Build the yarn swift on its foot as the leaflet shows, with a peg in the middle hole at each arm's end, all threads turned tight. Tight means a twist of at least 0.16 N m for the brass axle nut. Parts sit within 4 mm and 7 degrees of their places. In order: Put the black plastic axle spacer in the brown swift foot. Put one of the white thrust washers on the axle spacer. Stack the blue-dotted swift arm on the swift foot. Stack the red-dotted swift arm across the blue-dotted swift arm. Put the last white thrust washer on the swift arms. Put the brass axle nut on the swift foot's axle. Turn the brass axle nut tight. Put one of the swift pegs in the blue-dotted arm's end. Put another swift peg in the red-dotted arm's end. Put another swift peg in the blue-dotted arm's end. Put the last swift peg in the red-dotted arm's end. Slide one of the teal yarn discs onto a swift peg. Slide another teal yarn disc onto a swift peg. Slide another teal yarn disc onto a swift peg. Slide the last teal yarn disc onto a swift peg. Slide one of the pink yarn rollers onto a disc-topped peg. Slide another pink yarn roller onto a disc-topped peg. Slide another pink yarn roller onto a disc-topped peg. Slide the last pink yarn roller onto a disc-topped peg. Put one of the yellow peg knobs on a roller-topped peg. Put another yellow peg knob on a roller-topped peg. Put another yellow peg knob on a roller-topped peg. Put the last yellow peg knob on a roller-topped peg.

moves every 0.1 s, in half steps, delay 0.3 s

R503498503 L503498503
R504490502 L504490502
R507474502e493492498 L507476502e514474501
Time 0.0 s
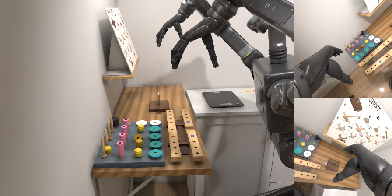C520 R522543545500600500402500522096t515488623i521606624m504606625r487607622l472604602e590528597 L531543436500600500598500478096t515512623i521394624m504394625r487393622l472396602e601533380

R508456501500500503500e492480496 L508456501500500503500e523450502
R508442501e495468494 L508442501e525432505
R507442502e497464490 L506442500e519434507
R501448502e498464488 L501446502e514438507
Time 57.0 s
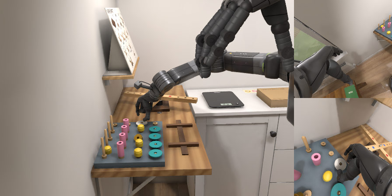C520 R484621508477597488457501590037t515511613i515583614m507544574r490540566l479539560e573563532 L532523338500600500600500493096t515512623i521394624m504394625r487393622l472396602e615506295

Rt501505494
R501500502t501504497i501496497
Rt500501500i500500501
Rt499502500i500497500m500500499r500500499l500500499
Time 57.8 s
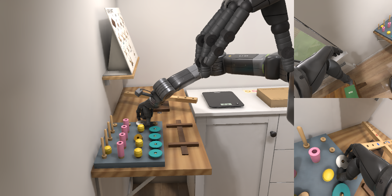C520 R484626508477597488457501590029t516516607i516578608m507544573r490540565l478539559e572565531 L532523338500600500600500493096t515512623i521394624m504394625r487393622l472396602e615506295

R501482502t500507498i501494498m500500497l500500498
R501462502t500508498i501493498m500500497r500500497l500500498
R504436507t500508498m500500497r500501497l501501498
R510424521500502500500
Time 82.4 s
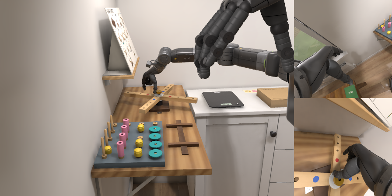C520 R495608580499600499429500570044t526508624i515589626m506544574r490540566l479539560e589558543 L531523338500600500600500493096t515512623i521394624m504394625r487393622l472396602e615506295

R532504488t487486500
R523504475t491480500
R507500468t498479500
R497498469t503485500
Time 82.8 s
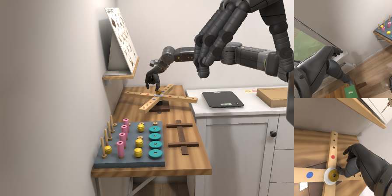C520 R501609583500600500429500571033t510519623i515589626m506544574r490540566l479539560e595557546 L532522339500600500600500492096t515512623i521394624m504394625r487393622l472396602e615506295

R504498471t506492500
R515500474t508498501
R518498484t506504501
Rt504507501
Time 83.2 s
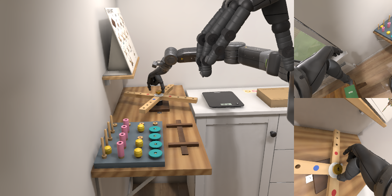C520 R502609577500600500429500570054t507497623i515589626m506544574r490540566l479539560e597557546 L532522339500600500600500492096t515512623i521394624m504394625r487393622l472396602e615506295

Rt502507501
R499498498
Rt500502500
hold
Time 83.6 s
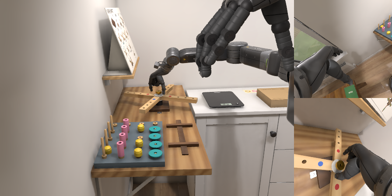C520 R504609575500600500429500570050t515501624i515589626m506544574r490540566l479539560e600557547 L532522339500600500600500493096t515512623i521394624m504394625r487393622l472396602e615506295

R498498501
R489500509
R480500517
R474500509
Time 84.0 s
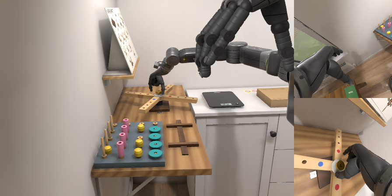C520 R504609575500600500429500570047t515504624i515589626m506544574r490540566l479539560e600557547 L532522339500600500600500493096t515512623i521394624m504394625r487393622l472396602e615506295

R474498501
R472498501t501508501
R471498506t502511501
R476498518t501513501
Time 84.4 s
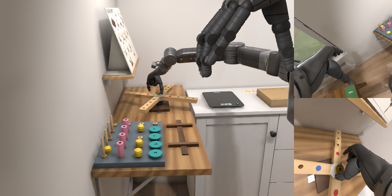C520 R500609576501600500429501570055t513496624i515589626m506544574r490540566l479539560e595557546 L532522338500600500600500492096t515512623i521394624m504394625r487393622l472396602e615506295

R484500527t498515501
R499500533t495515501
R510500531t492512500
R522500526t490506500
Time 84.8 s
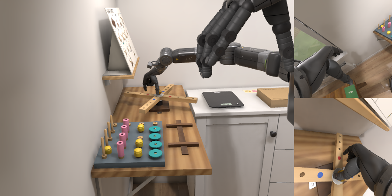C520 R495609578500600500429500570050t522501624i515589626m506544574r490540566l479539560e589557543 L532523338500600500600500493096t515512623i521394624m504394625r487393622l472396602e615506295

R530502519t490499499
R532502507t491494500
R532500494t494489500
R524498482t498486500
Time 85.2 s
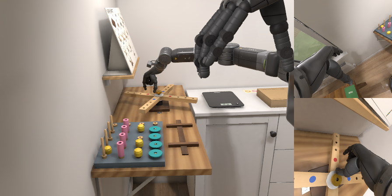C520 R496609582500600500429500570034t517517625i515589626m506544574r490540566l479539560e589557543 L531523339500600500600500493096t515512623i521394624m504394625r487393622l472396602e615506295

R515498474t502486499
R502498472t504488499
R493498470t507491500
R481496474t509496500
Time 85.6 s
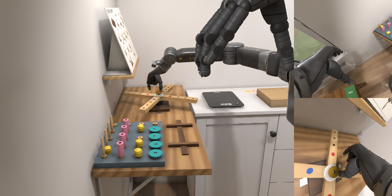C520 R502609582500600500429500570042t507510624i515589626m506544574r490540566l479539560e595557546 L532522339500600500600500492096t515512623i521394624m504394625r487393622l472396602e615506295

R475498480t510500501
R471498493t510504501
R470498505t509507501
R476498518t505510501
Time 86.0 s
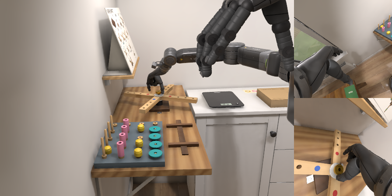C520 R501609577500600500428500570056t509496623i515589626m506544574r490540566l479539560e596557546 L532522339500600500600500493096t515512623i521394624m504394625r487393622l472396602e615506295

R487498524t500510501
R498498528t496510500
R509498529t494508500
R521500524t492506500
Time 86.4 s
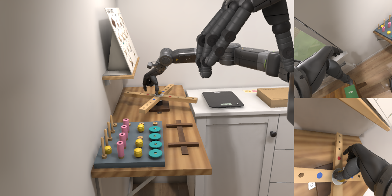C520 R495609578500600500428500570051t524500624i515589626m506544574r490540566l479539560e590558543 L532523338500600500600500493096t515512623i521394624m504394625r487393622l472396602e615506295

R530500519t490503500
R535502510t488498500
R535502501t486491500
R532502488t487485500
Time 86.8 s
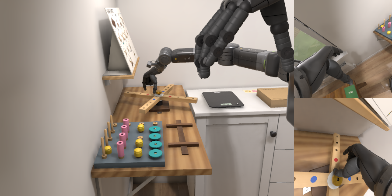C520 R496609581500600500429500570039t526513624i515589626m506544574r490540566l479539560e589558543 L531523338500600500600500493096t515512623i521394624m504394625r487393622l472396602e615506295

R522504476t489479500
R507502468t496477500
R494498468t501484499
R485498476t505491500
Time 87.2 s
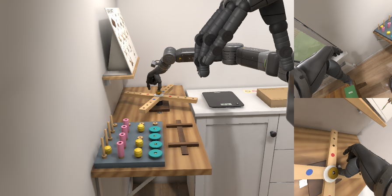C520 R502610582500600500429500570041t507511624i515589626m506544574r490540566l479539560e596558546 L532522339500600500600500492096t515512623i521394624m504394625r487393622l472396602e615506295

R477498483t507497500
R479500478t507502501e478492493
R484498472t507506501
R492498478t505508501
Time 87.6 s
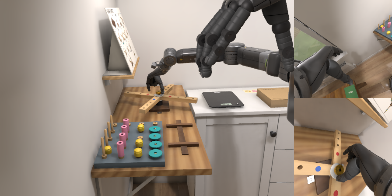C520 R500610577500600500428500570058t508494623i515589626m506544574r490540566l479539560e596558546 L532522338500600500600500493096t515512623i521394624m504394625r487393622l472396602e615506295

R498496488t502507501
Rt500505501
R502498499
Rt499502500
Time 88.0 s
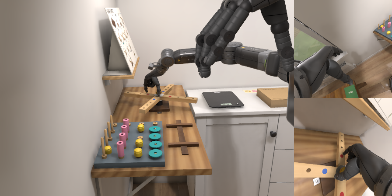C520 R497610573500600500429500570051t516501624i515589626m506544574r490540566l479539560e593557545 L532522339500600500600500493096t515512623i521394624m504394625r487393622l472396602e615506295

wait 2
R500498503
R499498508
R496498511
R496498511
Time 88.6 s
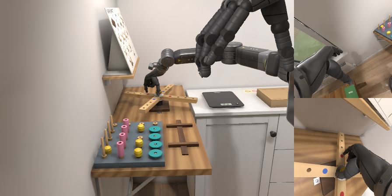C520 R497610573500600500429500570047t515504624i515589626m506544574r490540566l479539560e593557545 L532522339500600500600500493096t515512623i521394624m504394625r487393622l472396602e615506295

R496498511
R498496513
R499496514t498503500
R497498515t497505501
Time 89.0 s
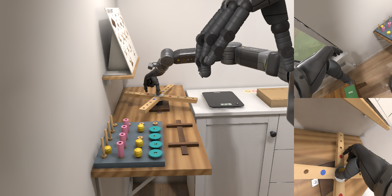C520 R497610574500600500429500570049t516503624i515589626m506544574r490540566l479539560e592557544 L532522339500600500600500493096t515512623i521394624m504394625r487393622l472396602e615506295

R497498515t495507501
R499498517
R500498518t492509500
R500500518t490509500
